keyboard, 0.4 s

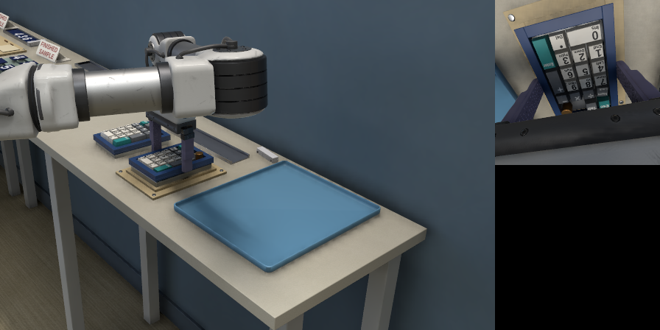R -138 551 1125, 0 100 0, -65 0 76, 99. Base. Camera 593, 1 45 89, 100 -3 0

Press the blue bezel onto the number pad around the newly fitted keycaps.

> f7 w1 x10
